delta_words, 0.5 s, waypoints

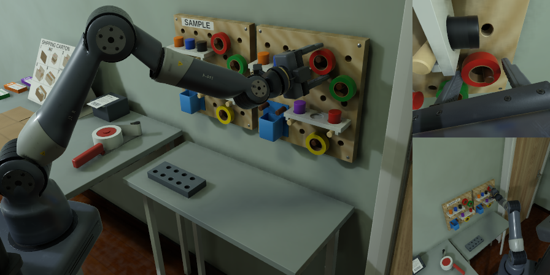R 261 364 1009, 84 -7 54, -20 -97 17, 72. Camera 793, -4 48 87, 100 8 0

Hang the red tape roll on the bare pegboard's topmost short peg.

R left 33 up 1 near 36 tipaway 0
